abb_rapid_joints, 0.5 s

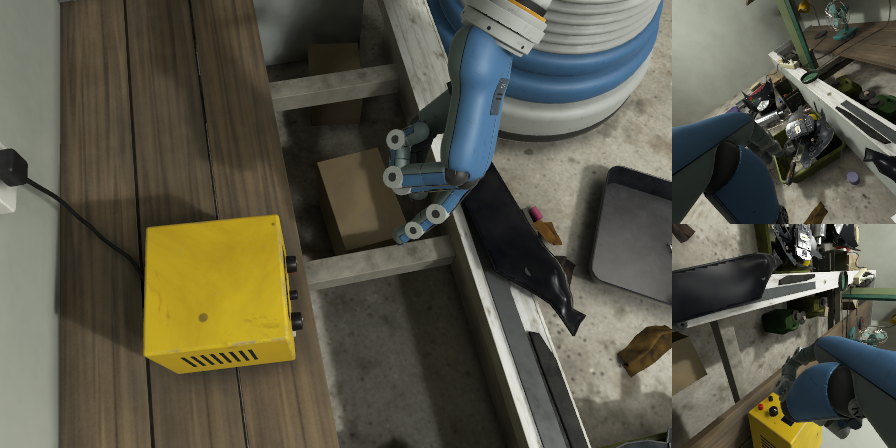R joints 91 -20 -29 107 23 32 -31, 524 -549 199, -15 -76 -63, 92 13 -38, 0, tips 56 124 151, 50 176 193, 9 65 103, -18 60 95. L joints 92 -6 41 84 49 51 -59, 674 -80 227, 0 0 -100, -100 0 0, 154, tips 26 17 196, 37 -167 199, 7 -168 200, -22 -169 194. Torso joints 109. Camera 853 -682 805, -39 10 -92, 20 98 2
T_ROB_R: MoveAbsJ [91.3,-19.6,-29.3,107.1,22.7,31.9,-30.8], vmax, fine, tool0;
T_ROB_R: g_MoveTo 0.0;
T_ROB_R: Set_thumb [55.7,123.8,151.1];
T_ROB_R: Set_index [49.8,176.0,193.4];
T_ROB_R: Set_middle [9.0,64.6,103.2];
T_ROB_R: Set_ring [-18.4,60.3,94.7];
T_ROB_L: MoveAbsJ [92.1,-5.7,41.3,83.9,48.8,50.7,-59.1], vmax, fine, tool0;
T_ROB_L: g_MoveTo 153.6;
T_ROB_L: Set_thumb [26.4,17.3,196.4];
T_ROB_L: Set_index [37.1,-167.0,198.5];
T_ROB_L: Set_middle [7.1,-167.7,199.6];
T_ROB_L: Set_ring [-22.1,-168.6,193.7];
Set_torso [109.3];

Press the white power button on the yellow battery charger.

T_ROB_R: MoveAbsJ [82.0,-25.8,-35.4,90.0,69.2,27.1,-84.8], vmax, fine, tool0;
T_ROB_R: Set_thumb [55.4,123.7,151.0];
T_ROB_R: Set_index [50.0,175.7,193.4];
T_ROB_R: Set_middle [9.0,64.6,103.1];
T_ROB_R: Set_ring [-18.5,60.5,94.7];
T_ROB_L: MoveAbsJ [92.2,-5.7,41.4,83.9,48.9,50.7,-59.2], vmax, fine, tool0;
Set_torso [108.3];
